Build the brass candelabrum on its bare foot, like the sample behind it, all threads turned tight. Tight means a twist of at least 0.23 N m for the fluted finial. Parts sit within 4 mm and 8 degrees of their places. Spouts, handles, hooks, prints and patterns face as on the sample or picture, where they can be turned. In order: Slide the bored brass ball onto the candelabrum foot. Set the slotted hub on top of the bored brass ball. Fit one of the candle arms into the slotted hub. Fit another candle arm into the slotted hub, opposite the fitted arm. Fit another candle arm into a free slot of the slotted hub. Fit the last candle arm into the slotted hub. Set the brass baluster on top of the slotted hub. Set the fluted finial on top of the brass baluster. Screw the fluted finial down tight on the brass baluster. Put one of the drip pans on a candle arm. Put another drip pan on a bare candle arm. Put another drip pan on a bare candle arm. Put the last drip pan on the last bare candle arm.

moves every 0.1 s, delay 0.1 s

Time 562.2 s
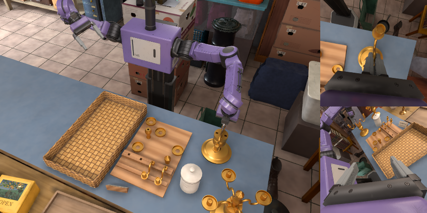C546 R423672521561566456428524435094e364679612 L586732444513594532592501460009e593682509

L500512500
hold
hold
hold
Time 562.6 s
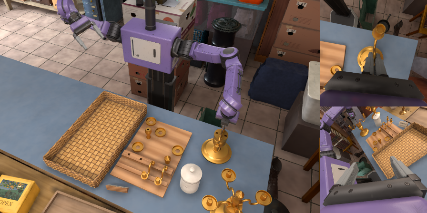C546 R423672521561566456428524435094e364679612 L586735444513594532592501460009e594683509

hold
hold
L500501500500500500512
hold
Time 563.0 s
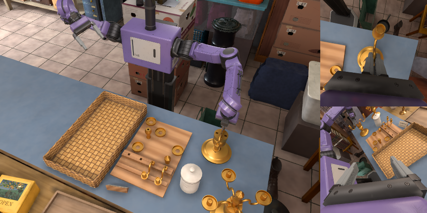C546 R423672521561566456428524435094e364679612 L586735444513594532592501460009e594683509

hold
hold
L499495499
L498487496
